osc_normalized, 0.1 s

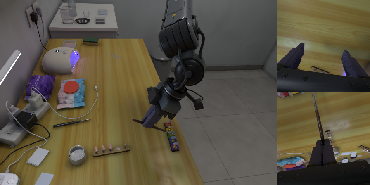R 394 -169 111, 42 -2 -91, 4 100 0, 7. L 434 167 116, 12 0 -99, 0 100 0, 94. Base. Camera 512 207 540, -16 -76 -63, -99 16 7

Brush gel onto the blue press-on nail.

[-0.103, -0.005, -0.014, -0.002, 0.051, 0.001, 0.83, 0.000, 0.000, 0.000, 0.000, 0.000, 0.000, -1.00, 0.000, 0.000, 0.000]
